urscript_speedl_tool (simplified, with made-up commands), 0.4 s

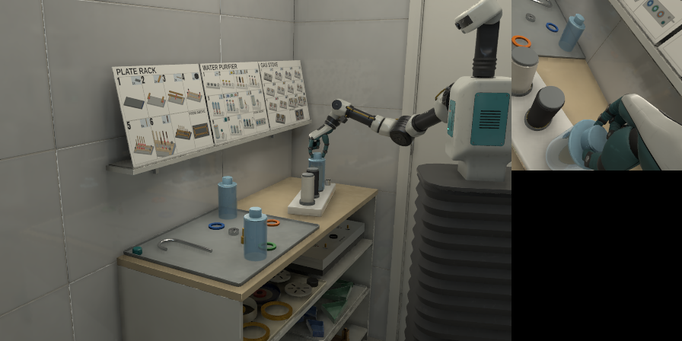R 277 451 2153, 0 100 -1, -99 0 -12, 19, tips 16 24 124, 15 73 125, 7 44 68, -10 40 60, -21 40 55. Base. Camera 654, 0 24 97, 100 0 0

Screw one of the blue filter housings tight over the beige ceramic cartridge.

speedl(in_tool([0.000, 0.000, 0.002, 0.00, -0.01, 1.15]), a=5)
rq_move(244)
set_thumb([0.000, 0.000, 0.000])
set_index([0.000, 0.000, 0.000])
set_middle([0.000, 0.000, -0.011])
set_ring([0.000, 0.003, -0.006])
set_little([-0.002, 0.002, -0.009])
set_base([0.000, 0.000, 0.002])
